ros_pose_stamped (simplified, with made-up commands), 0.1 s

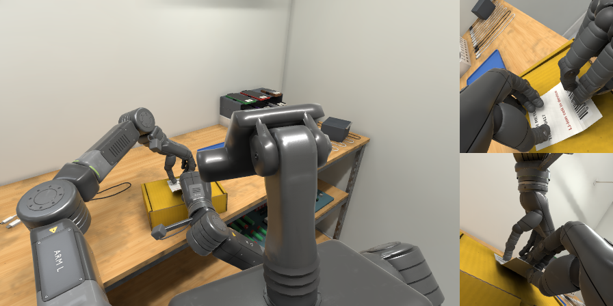R 560 6 923, 81 -12 -57, 57 -6 82, 0, tips 16 40 124, 25 49 125, 7 51 125, -10 43 56, -22 42 51. L 632 5 909, 0 0 -100, -9 100 0, 26, tips 15 -26 124, 21 -67 126, 4 -67 125, -12 -68 122, -27 -70 109. Base. Camera -82 164 1384, 80 -36 -47, -40 -92 3
right_pose: {position: {x: 0.5603, y: 0.0062, z: 0.9226}, orientation: {x: 0.662, y: 0.588, z: 0.298, w: 0.355}}
right_gripper: {position: 0.0000}
right_thumb: {thumb_x: 0.0158, thumb_y: 0.0395, thumb_z: 0.1236}
right_index: {index_x: 0.0246, index_y: 0.0492, index_z: 0.1250}
right_middle: {middle_x: 0.0066, middle_y: 0.0508, middle_z: 0.1250}
right_ring: {ring_x: -0.0103, ring_y: 0.0428, ring_z: 0.0561}
right_little: {little_x: -0.0221, little_y: 0.0421, little_z: 0.0508}
left_pose: {position: {x: 0.6322, y: 0.0048, z: 0.9089}, orientation: {x: 0.044, y: -0.999, z: -0.001, w: 0.001}}
left_gripper: {position: 0.0258}
left_thumb: {thumb_x: 0.0147, thumb_y: -0.0264, thumb_z: 0.1242}
left_index: {index_x: 0.0207, index_y: -0.0670, index_z: 0.1256}
left_middle: {middle_x: 0.0040, middle_y: -0.0673, middle_z: 0.1253}
left_ring: {ring_x: -0.0121, ring_y: -0.0683, ring_z: 0.1219}
left_little: {little_x: -0.0272, little_y: -0.0698, little_z: 0.1093}
base: {forward: 0.0000, left: 0.0000, turn_left: 0.000}

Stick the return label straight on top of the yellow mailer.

right_pose: {position: {x: 0.5603, y: 0.0063, z: 0.9229}, orientation: {x: 0.662, y: 0.588, z: 0.298, w: 0.355}}
right_thumb: {thumb_x: 0.0186, thumb_y: 0.0535, thumb_z: 0.1186}
right_index: {index_x: 0.0211, index_y: 0.0416, index_z: 0.1217}
right_middle: {middle_x: 0.0055, middle_y: 0.0436, middle_z: 0.1209}
right_ring: {ring_x: -0.0106, ring_y: 0.0423, ring_z: 0.0559}
right_little: {little_x: -0.0216, little_y: 0.0417, little_z: 0.0511}
left_pose: {position: {x: 0.6304, y: 0.0058, z: 0.9008}, orientation: {x: 0.044, y: -0.999, z: 0.001, w: 0.001}}
left_gripper: {position: 0.0259}
left_thumb: {thumb_x: 0.0146, thumb_y: -0.0261, thumb_z: 0.1243}
left_index: {index_x: 0.0207, index_y: -0.0670, index_z: 0.1249}
left_middle: {middle_x: 0.0040, middle_y: -0.0670, middle_z: 0.1253}
left_ring: {ring_x: -0.0121, ring_y: -0.0679, ring_z: 0.1220}
left_little: {little_x: -0.0273, little_y: -0.0696, little_z: 0.1093}
